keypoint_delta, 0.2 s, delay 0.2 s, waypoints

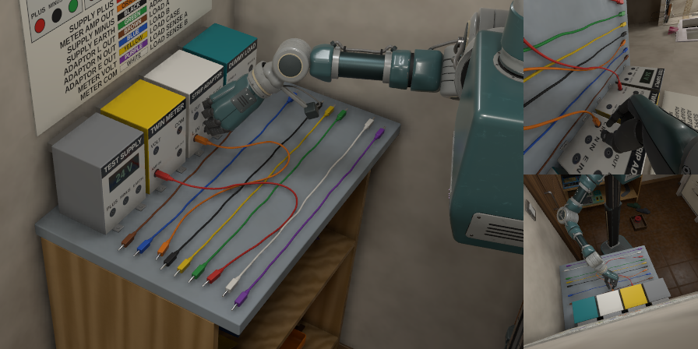R -34 1017 1388, -49 68 54, -57 22 -79, 1, tips 19 36 124, 16 59 125, 7 45 62, -10 43 56, -22 41 51. Base. Camera 1104, 4 63 77, 100 -6 0

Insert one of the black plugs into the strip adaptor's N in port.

R528472527596492541572500551t498494500i499504500m499499508r500497508l500498506 B499501500
